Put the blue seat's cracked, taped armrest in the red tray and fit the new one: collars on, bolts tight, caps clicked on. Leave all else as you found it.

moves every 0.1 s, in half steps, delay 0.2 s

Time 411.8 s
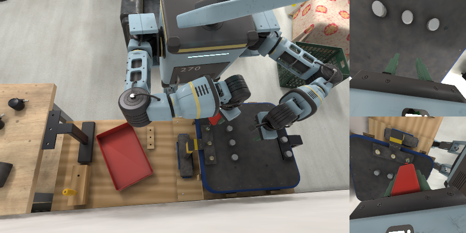C567 R555681323500600500448500585042e480637312 L606707315500600500495500600044e668659361

hold
hold
R501516498
hold
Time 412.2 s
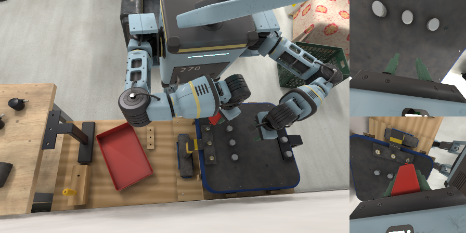C567 R555681323500600499448500585042e480637312 L606707315500600500495500600044e668659361

R500516500
hold
R500514500
hold
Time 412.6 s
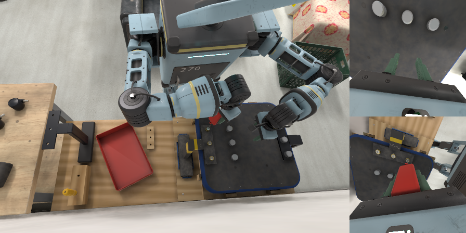C567 R555681323500600500448500585042e480637312 L606707315500600500495500600044e668659361

hold
hold
hold
hold
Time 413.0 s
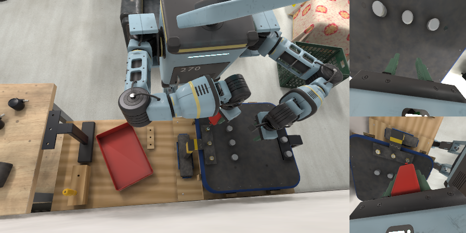C567 R555681323500600500448500585042e480637312 L606707315500600500495500600044e668659361

hold
hold
hold
hold
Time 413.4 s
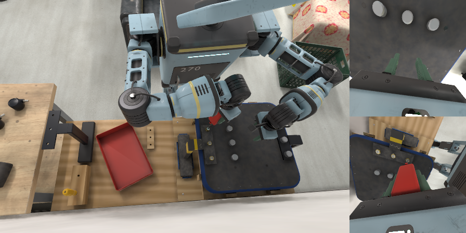C567 R555681323500600499448500585042e480637312 L606707315500600500495500600044e668659361

R501494498
R501478492 L501500498
R503476465
R503490437e496498500
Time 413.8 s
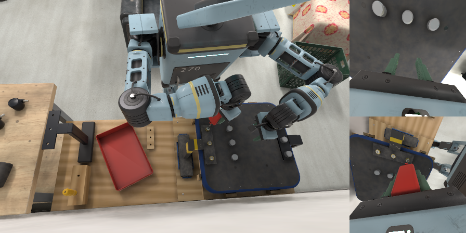C567 R555680323500600500447500585042e480637312 L606707315500600500495500600044e668660361

R503502422e498504499
R502504423e501506498
R501502453e500504500
hold
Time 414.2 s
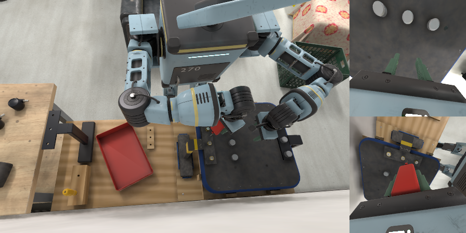C567 R556678310500600500447500585042e480637312 L606707315500600500495500600044e668659361

R502496501
hold
R500500500
R500506500
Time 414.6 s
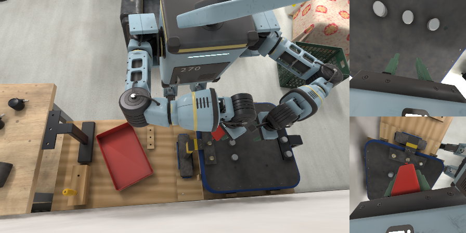C567 R556678306500600500447500585042e481637312 L606707315500600500495500600044e668659361

R499516502501500498500
R499524502
R499524502
R500516500
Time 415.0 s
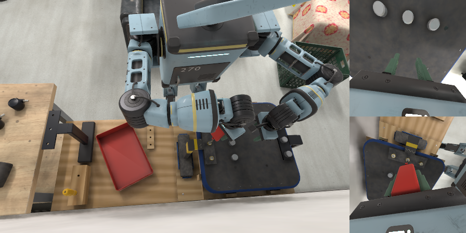C567 R556681306501600500447500585042e480638311 L606707315500600500495500600044e668659361

hold
hold
hold
hold
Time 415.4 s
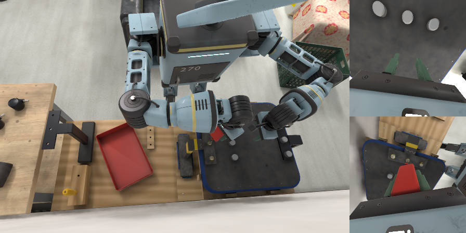C567 R556682306500600500448501585042e480639311 L606707315500600500495500600044e668659361

R502514501
hold
hold
hold
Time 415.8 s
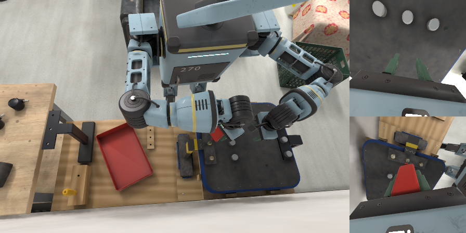C567 R556682306500600499448501585042e480639311 L606707315500600500495500600044e668659361

hold
hold
hold
hold
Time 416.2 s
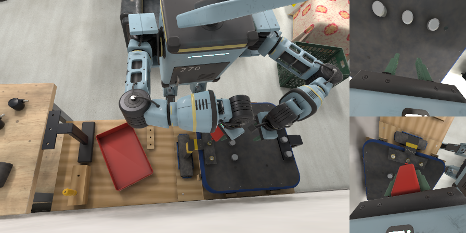C567 R556681306500600499448501585042e480639311 L606707315500600500495500600044e668659361

hold
hold
R501518498
hold
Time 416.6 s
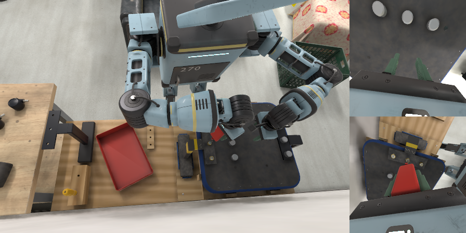C567 R556681306500600499448501585042e480639311 L606707315500600500495500600044e668659361

R502518501
R502518501
hold
hold
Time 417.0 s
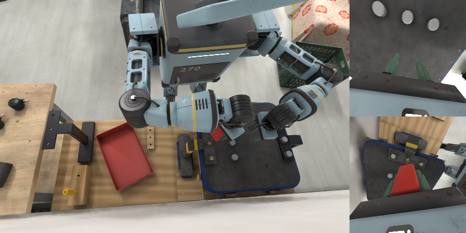C567 R556681306500600499448501585042e480639311 L606707315500600500495500600044e668659361

hold
R501518498
hold
hold
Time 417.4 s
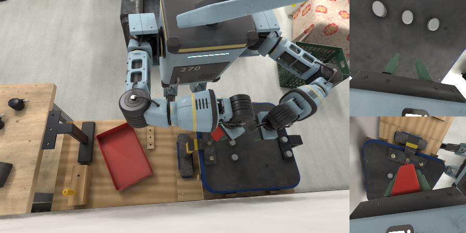C567 R556681306500600499448501585042e480639311 L606707315500600500495500600044e668659361

hold
hold
hold
hold
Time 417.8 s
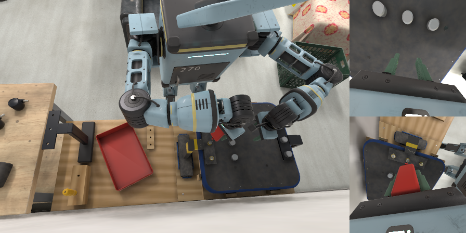C567 R556681306500600500448500585042e480639311 L606707315500600500495500600044e668659361

hold
hold
hold
hold
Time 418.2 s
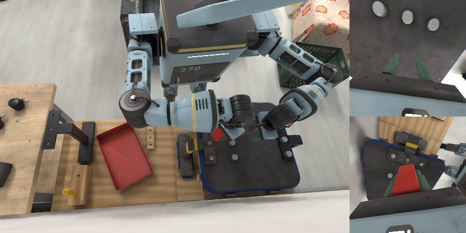C567 R556681306500600500448500585042e480639311 L606707315500600500495500600044e668659361

hold
R500498500
R500482494
R503478465
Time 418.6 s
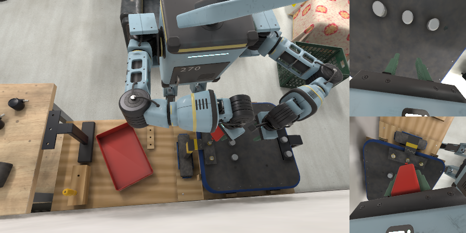C567 R556681306500600500448500585042e480639311 L606707315500600500495500600044e668659361

R503488437
R503500422e517498500
R504504424e521498502
R501502453
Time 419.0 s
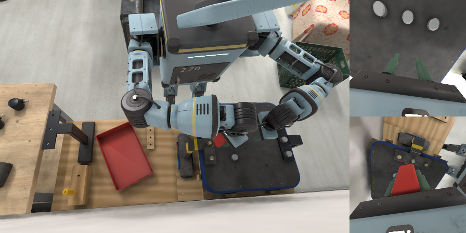C567 R556678297500600500447500585042e482639311 L606707315500600500495500600044e668659361

R501498486
R500500500
hold
hold
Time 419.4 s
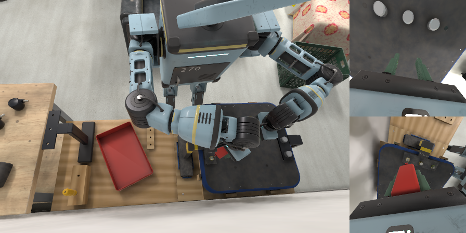C567 R557678288500600500447500585042e485638312 L606707315500600500495500600044e668659361

hold
R500500500
R500502500
hold
hold
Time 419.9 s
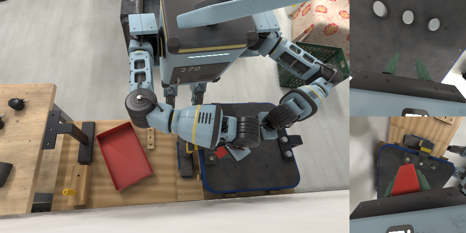C567 R557678288500600500447500585042e485638312 L606707315500600500495500600044e668659361

hold
R500504500
R500512500
R500520500
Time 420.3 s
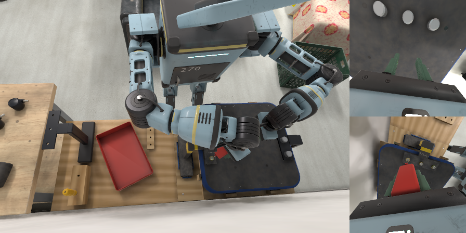C567 R557679288500600500447500585042e485639312 L606707315500600500495500600044e668659361

R500524500
R500516500
hold
hold
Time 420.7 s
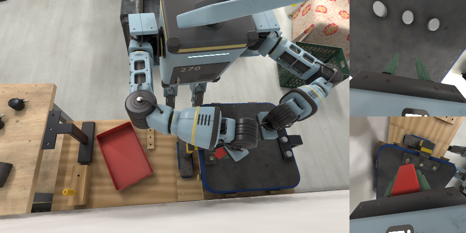C567 R557682288500600500447500585042e484640311 L606707315500600500495500600044e668659361

hold
R500512500
hold
hold
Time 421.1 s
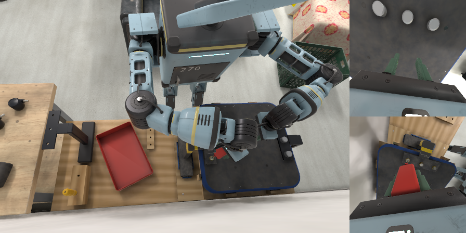C567 R557682288500600500448500585042e484641311 L606707315500600500495500600044e668659361

hold
hold
R501514498
hold
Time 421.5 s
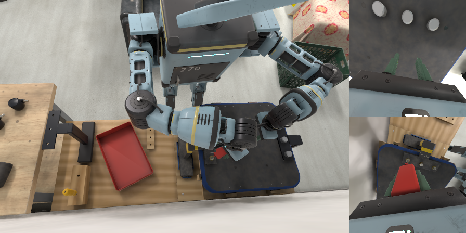C567 R557682288500600500447500585042e484640311 L606707315500600500495500600044e668659361

hold
hold
hold
R501516498
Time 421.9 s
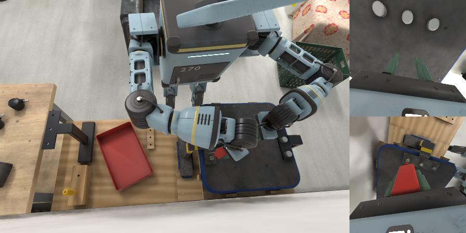C567 R557681288500600500447500585042e484640311 L606707315500600500495500600044e668659361

R501516498
hold
R501516498
hold
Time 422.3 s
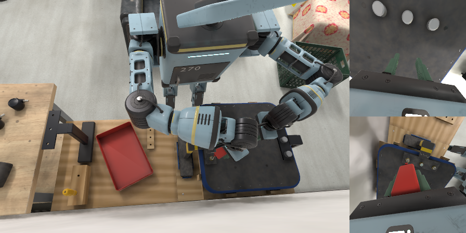C567 R557681288500600500447500585042e485640311 L606707315500600500495500600044e668659361

R501516498
hold
hold
hold
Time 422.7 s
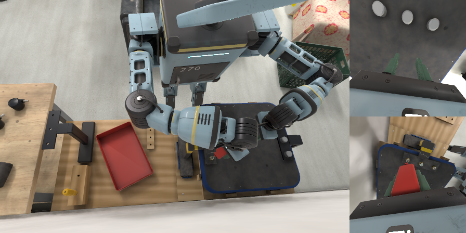C567 R557681288500600500448500585042e485640311 L606707315500600500495500600044e668659361

R501516498
hold
hold
hold
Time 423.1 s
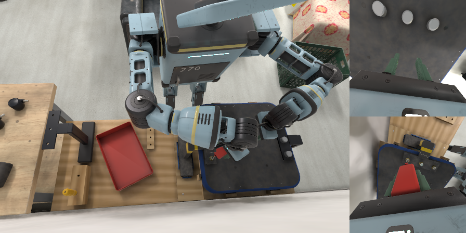C567 R557681288501600500447500585042e485640311 L606707315500600500495500600044e668659361

hold
hold
hold
hold
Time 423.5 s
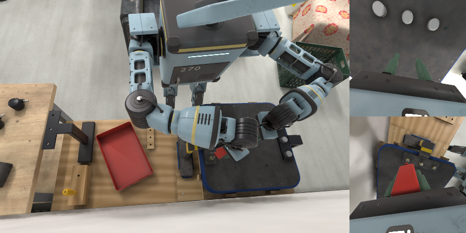C567 R557681288501600500447500585042e485640311 L606707315500600500495500600044e668659361

hold
hold
hold
hold
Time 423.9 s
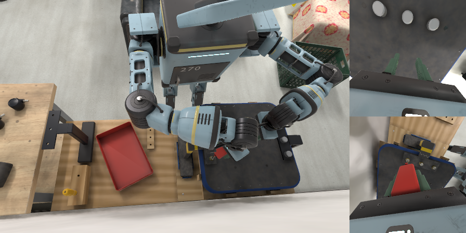C567 R557681288501600500447500585042e485640311 L606707315500600500495500600044e668659361

hold
hold
hold
hold
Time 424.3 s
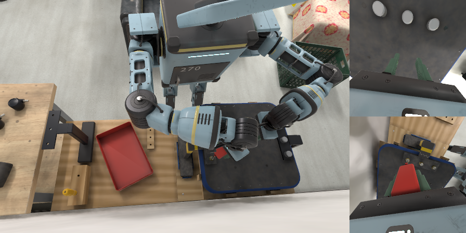C567 R557681288501600500447500585042e485640311 L606707315500600500495500600044e668659361

hold
hold
hold
hold
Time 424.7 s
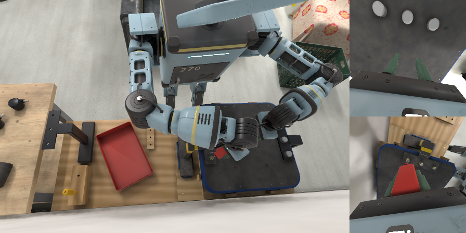C567 R557681288501600500447500585042e485640311 L606707315500600500495500600044e668659361

hold
hold
hold
hold
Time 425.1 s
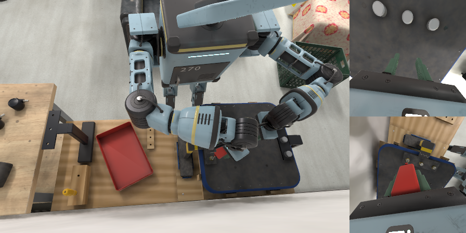C567 R557681288501600500447500585042e485640311 L606707315500600500495500600044e668659361

hold
hold
hold
hold
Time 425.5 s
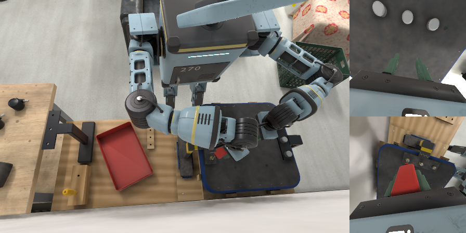C567 R557681288501600500447500585042e485640311 L606707315500600500495500600044e668659361

hold
hold
hold
hold
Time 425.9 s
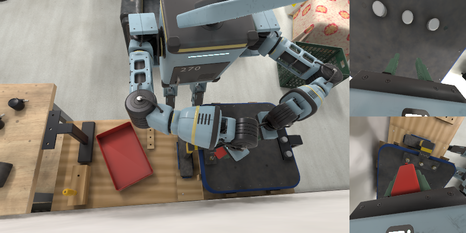C567 R557681288501600500447500585042e485640311 L606707315500600500495500600044e668659361

hold
hold
hold
hold
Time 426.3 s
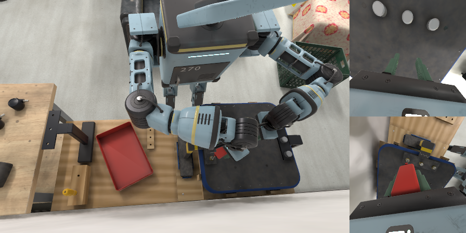C567 R557681288501600500447500585042e485640311 L606707315500600500495500600044e668659361

hold
hold
hold
R500492500 L468484490492488525460
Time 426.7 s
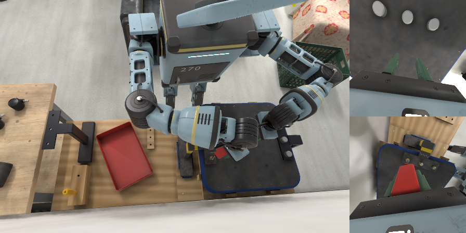C567 R557681288501600500447500585042e485640311 L606707315500600500495500600044e668659361

R497468503 L434464481485476550460
R480448518 L422454480481474559462
R464450533 L421452482479474559500
R469470524e471480504 L419452481481472559500
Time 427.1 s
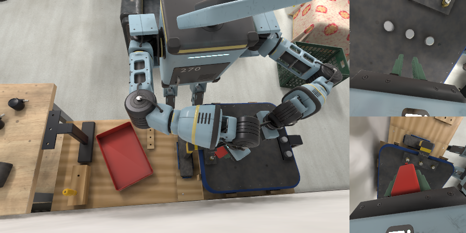C567 R556676289501600500447500585042e484639312 L597702312477597491483505598017e670661363

L423452478482472562500
L426452475481474561500
L428452474481474559500
L426458475485480550500e491530495
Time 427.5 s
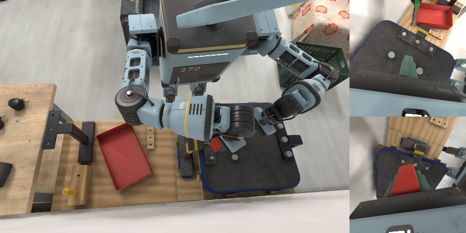C567 R551671293501600500447500585042e479635312 L580692308443576470461506592000e673666368

L425470473488486536500
L435484468492492521500
L450496470
L464502477
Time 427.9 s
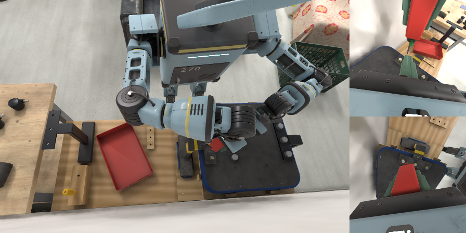C567 R551671293500600500447500585042e479635312 L565684302427552455448501585000e670673366

L473502485
hold
L500500500
L528500517
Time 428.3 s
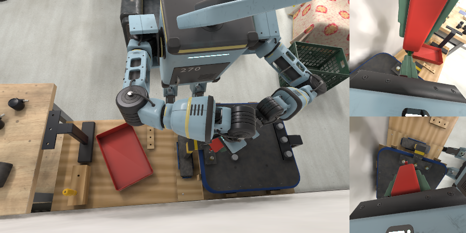C567 R551671293500600500447500585042e479635312 L558683298427550454447501585000e664675359

L550502530
L540502524
L513500510
hold
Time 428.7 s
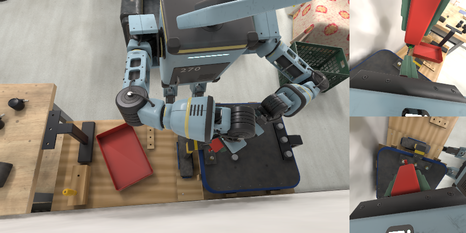C567 R551671293501600500447500585042e479635312 L564684302427550454447501585000e668675364

hold
hold
hold
R501498503
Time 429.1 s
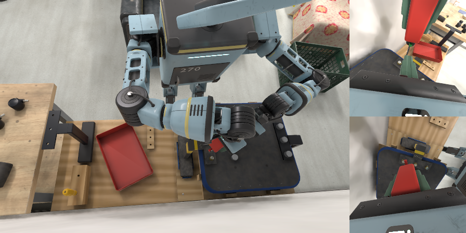C567 R551672293501600500447500585042e479635312 L565683302427550454447501585000e669674366

hold
hold
hold
R458510497500504500500 L503506497505504487537
R417522492500508500500 L502512494509510476500
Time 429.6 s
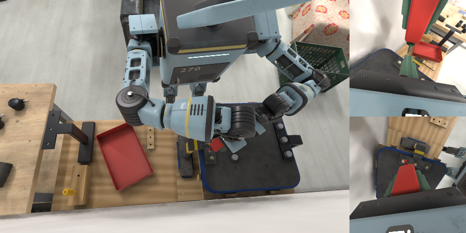C567 R551671293501600500447500585042e479635312 L565683302427550454447501585000e669674366

R396526487500508500500e403518507 L498514493509514471500
R396526487500508500500e406516515 L498514493510514469500e477466465
R401526489500510500500e409520518 L502514494510514469500e473464464
R403526490501510503500e413520524 L504512495510514469500
